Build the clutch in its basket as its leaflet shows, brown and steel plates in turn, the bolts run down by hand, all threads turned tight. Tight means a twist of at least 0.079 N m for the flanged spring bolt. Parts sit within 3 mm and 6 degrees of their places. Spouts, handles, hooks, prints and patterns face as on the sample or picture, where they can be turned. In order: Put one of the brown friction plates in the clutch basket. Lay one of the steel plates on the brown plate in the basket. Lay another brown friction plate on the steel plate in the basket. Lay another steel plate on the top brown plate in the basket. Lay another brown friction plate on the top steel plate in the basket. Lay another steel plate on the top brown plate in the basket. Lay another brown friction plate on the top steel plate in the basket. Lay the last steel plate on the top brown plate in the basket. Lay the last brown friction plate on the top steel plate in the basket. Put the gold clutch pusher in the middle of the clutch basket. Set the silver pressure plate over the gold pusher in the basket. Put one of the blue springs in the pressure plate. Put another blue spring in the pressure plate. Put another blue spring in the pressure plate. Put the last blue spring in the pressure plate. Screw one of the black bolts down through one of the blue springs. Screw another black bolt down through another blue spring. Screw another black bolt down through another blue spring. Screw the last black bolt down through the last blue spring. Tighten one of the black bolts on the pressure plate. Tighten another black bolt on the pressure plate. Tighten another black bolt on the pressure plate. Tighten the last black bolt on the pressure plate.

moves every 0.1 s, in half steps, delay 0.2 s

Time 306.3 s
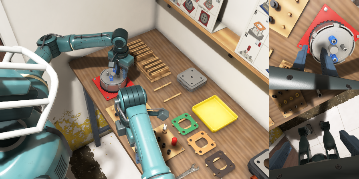C549 R497691365500600500532500405110e513652293 L484739480498600501424498565029e411696482

L553522417498566502500
L552528419500566502500
L548530422500560500500
L543528430498554500500
L533524449498540500500
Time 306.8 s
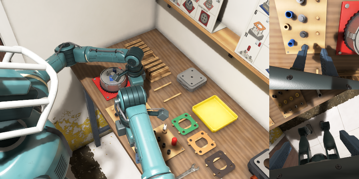C549 R497691365500600500532500405110e513652293 L500744455498600502483498598029e432704475

L519524472500524500500
L507518487500510500500
hold
L500502500
hold
